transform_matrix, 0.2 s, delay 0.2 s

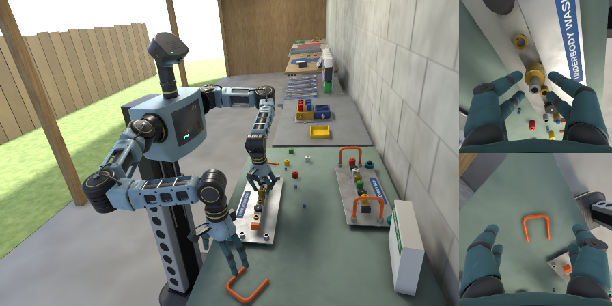R 459 -417 1020, 0 1 -100, -91 42 0, 112, tips 18 -65 131, 19 65 131, -19 65 131, -19 -65 131. L 399 48 935, 2 10 -100, -98 20 0, 39, tips 18 27 131, 19 -28 131, -19 -26 131, -19 26 131. Base. Camera 797 -918 1607, -44 79 -43, 89 43 -12
right matrix: -0.420 -0.908 0.004 0.459 -0.908 0.420 0.007 -0.417 -0.008 -0.001 -1.000 1.020; gripper: 0.112; thumb: 0.018 -0.065 0.131; index: 0.019 0.065 0.131; middle: -0.019 0.065 0.131; ring: -0.019 -0.065 0.131
left matrix: -0.198 -0.980 0.018 0.399 -0.975 0.199 0.098 0.048 -0.100 0.002 -0.995 0.935; gripper: 0.039; thumb: 0.018 0.027 0.131; index: 0.019 -0.028 0.131; middle: -0.019 -0.026 0.131; ring: -0.019 0.026 0.131
base: 0.000 0.000 0.000

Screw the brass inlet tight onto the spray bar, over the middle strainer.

right matrix: -0.420 -0.908 0.005 0.459 -0.908 0.420 0.007 -0.417 -0.008 -0.001 -1.000 1.019; thumb: 0.019 -0.064 0.131; index: 0.019 0.064 0.131
left matrix: 0.714 -0.696 -0.078 0.384 -0.692 -0.718 0.072 0.042 -0.106 0.003 -0.994 0.936; thumb: 0.019 0.028 0.132; middle: -0.019 -0.027 0.131; ring: -0.019 0.028 0.131
